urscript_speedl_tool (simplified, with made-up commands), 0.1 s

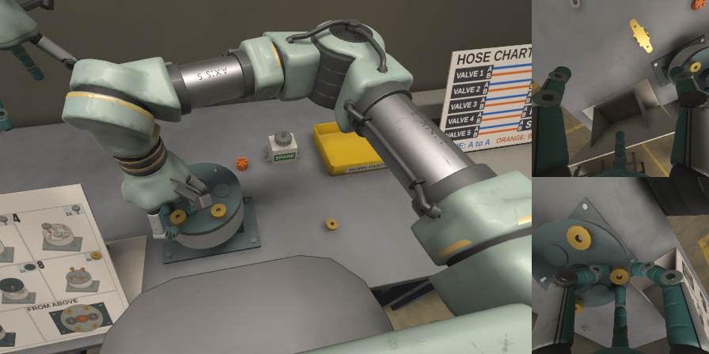R -158 406 228, 0 100 0, -86 0 -50, 37, tips 0 -27 146, 23 13 146, -23 13 147. L -378 267 391, 0 100 0, 98 0 18, 142, tips 0 82 147, 71 -41 147, -71 -41 147. Camera 575, 0 79 61, 100 0 0

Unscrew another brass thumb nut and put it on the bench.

right: speedl(in_tool([0.006, -0.010, -0.002, 0.00, 0.00, 0.00]), a=5)
right: rq_move(190)
right: set_thumb([0.000, 0.000, 0.000])
right: set_index([0.000, 0.000, 0.000])
right: set_middle([0.000, 0.000, 0.000])
left: speedl(in_tool([0.000, 0.000, 0.000, 0.00, 0.00, 0.00]), a=5)
left: rq_move(0)
left: set_thumb([0.000, 0.000, 0.000])
left: set_index([0.000, 0.000, 0.000])
left: set_middle([0.000, 0.000, 0.000])
